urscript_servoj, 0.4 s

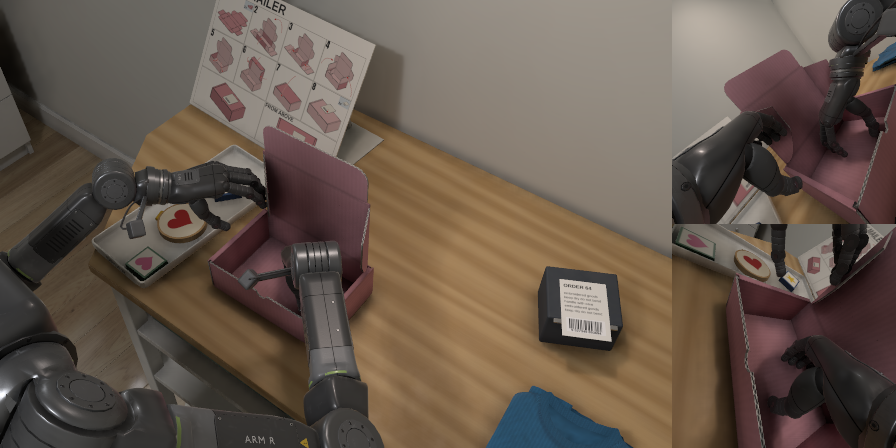R joints 47 28 -62 89 56 -55 -7, 482 -37 17, 0 0 -100, 54 84 0, 60, tips 15 12 124, 20 86 125, 4 88 125, -13 89 122, -27 89 109. L joints 7 12 -9 116 39 -50 -23, 484 96 124, 47 -33 -82, -67 47 -57, 68, tips 15 -6 124, 22 -89 125, 4 -88 126, -12 -88 122, -27 -88 109. Torso joints 333. Base. Camera -38 -626 1047, 49 46 -74, 68 -73 -1
servoj([0.8189, 0.4839, -1.0902, 1.5560, 0.9820, -0.9632, -0.1254]) # right
rq_move(95) # right
set_thumb([0.015, 0.012, 0.124]) # right
set_index([0.020, 0.086, 0.125]) # right
set_middle([0.004, 0.088, 0.125]) # right
set_ring([-0.013, 0.089, 0.122]) # right
set_little([-0.027, 0.089, 0.109]) # right
servoj([0.1141, 0.2147, -0.1617, 2.0182, 0.6887, -0.8768, -0.3943]) # left
rq_move(75) # left
set_thumb([0.015, -0.006, 0.124]) # left
set_index([0.022, -0.089, 0.125]) # left
set_middle([0.004, -0.088, 0.126]) # left
set_ring([-0.012, -0.088, 0.122]) # left
set_little([-0.027, -0.088, 0.109]) # left
set_torso([0.333])
set_base([0.000, 0.000, 0.0000])

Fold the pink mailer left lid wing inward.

servoj([0.7985, 0.4904, -1.0944, 1.5464, 0.9799, -0.9383, -0.1394]) # right
rq_move(81) # right
set_thumb([0.015, 0.007, 0.125]) # right
set_index([0.021, 0.087, 0.125]) # right
set_little([-0.028, 0.090, 0.109]) # right
servoj([0.1430, 0.3273, -0.1761, 1.9863, 0.8550, -0.8561, -0.4494]) # left
rq_move(73) # left
set_index([0.022, -0.091, 0.125]) # left
set_little([-0.027, -0.091, 0.109]) # left
set_base([0.000, 0.000, -0.0001])
